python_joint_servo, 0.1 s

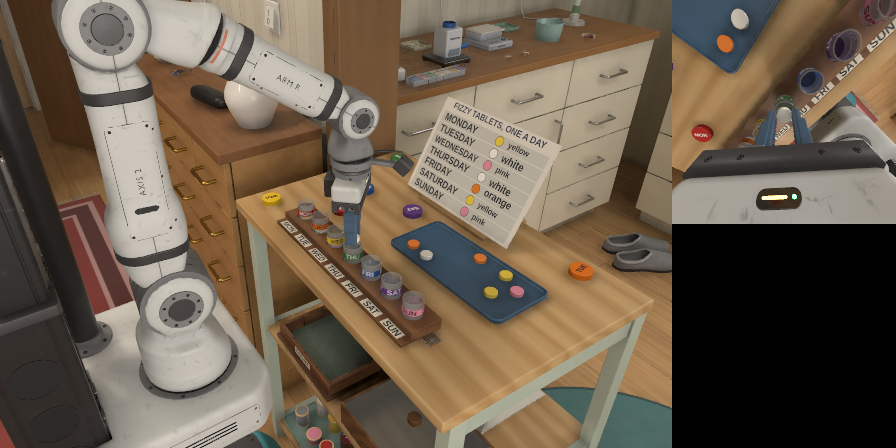R joints 6 -7 131 0 55 39, 375 -33 75, 1 0 -100, -71 -70 0, 22. Torso joints 319. Base. Camera -87 -713 627, 45 71 -54, 84 -54 -2
arm.servo_j([0.105, -0.121, 2.293, -0.002, 0.963, 0.688])
arm.gripper.move(0.022)
torso.move(0.319)
base.move(0.000, 0.000, 0.000)

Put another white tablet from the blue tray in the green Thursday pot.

arm.servo_j([0.108, -0.113, 2.313, 0.003, 0.937, 0.674])
arm.gripper.move(0.018)
